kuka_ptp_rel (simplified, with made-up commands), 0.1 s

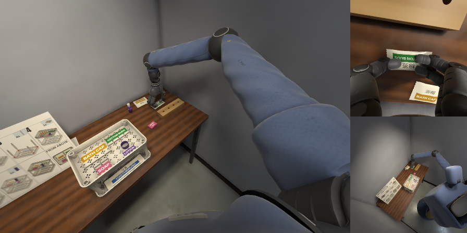R joints 94 16 -117 68 -67 13 21, 937 -104 11, 1 0 -100, -54 84 0, 31, tips 0 -28 158, 15 26 160, -15 26 160. Torso joints 714. Base. Head -15 47. Camera 135 -26 710, 66 -18 -73, -27 -96 0

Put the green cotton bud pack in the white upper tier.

PTP_REL {A1 -0.14, A2 -0.53, A3 -0.04, A4 -1.02, A5 -0.06, A6 0.33, A7 -0.39}
GRIP(32.4)
